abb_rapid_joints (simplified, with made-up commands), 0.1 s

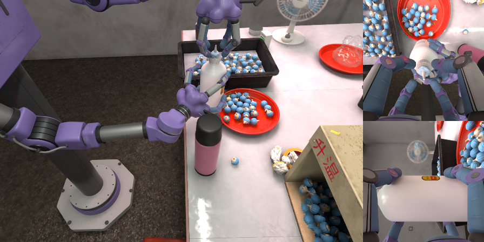R joints 19 -8 75 -117 59 -56, 754 22 181, 61 79 0, -56 43 -71, 128, tips 0 -75 179, 73 -1 179, -1 72 179, -71 2 179. L joints 77 -19 34 54 -146 -151, 755 24 329, 0 0 -100, 68 -73 0, 54, tips 0 37 179, 37 0 179, 0 -37 179, -37 0 179. Camera 646 -629 730, -2 65 -76, 100 -2 -4
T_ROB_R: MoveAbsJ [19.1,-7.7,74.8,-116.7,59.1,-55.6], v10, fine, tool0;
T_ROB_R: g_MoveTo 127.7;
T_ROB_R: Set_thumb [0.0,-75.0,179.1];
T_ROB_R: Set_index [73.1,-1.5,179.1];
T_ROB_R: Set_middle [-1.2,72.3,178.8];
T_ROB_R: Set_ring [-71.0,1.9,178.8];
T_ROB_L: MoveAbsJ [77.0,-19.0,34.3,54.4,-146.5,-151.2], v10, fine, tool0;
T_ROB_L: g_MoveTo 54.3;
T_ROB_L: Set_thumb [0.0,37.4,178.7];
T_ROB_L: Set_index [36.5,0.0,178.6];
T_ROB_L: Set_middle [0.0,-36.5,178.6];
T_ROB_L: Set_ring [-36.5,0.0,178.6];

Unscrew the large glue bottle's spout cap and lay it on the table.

T_ROB_R: g_MoveTo 112.8;
T_ROB_R: Set_thumb [0.0,-62.2,178.1];
T_ROB_R: Set_index [54.0,12.2,176.1];
T_ROB_R: Set_middle [12.5,55.2,176.1];
T_ROB_R: Set_ring [-55.6,-12.2,176.3];
T_ROB_L: MoveAbsJ [74.4,-19.2,36.0,51.6,-144.3,-153.3], v150, fine, tool0;
T_ROB_L: g_MoveTo 39.6;
T_ROB_L: Set_thumb [0.0,31.8,176.6];
T_ROB_L: Set_index [29.1,0.0,176.0];
T_ROB_L: Set_middle [0.0,-29.1,176.0];
T_ROB_L: Set_ring [-29.1,0.0,176.0];
